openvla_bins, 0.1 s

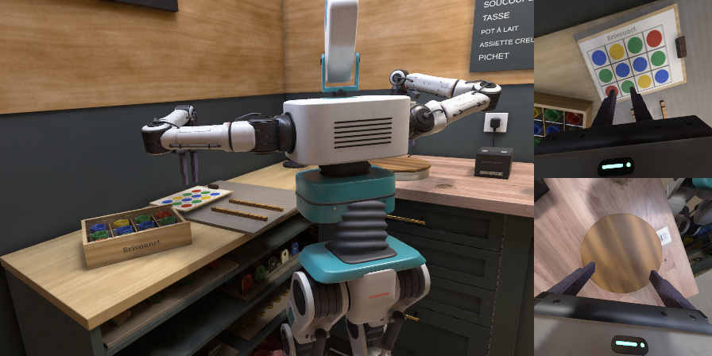R 524 -136 1416, 5 97 25, -97 11 -24, 128. L -300 9 1371, 1 96 28, 68 -22 70, 33. Base. Camera 457, -5 -97 -25

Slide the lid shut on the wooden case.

128 128 128 128 128 128 255 134 124 146 127 124 126 65 128 128 128
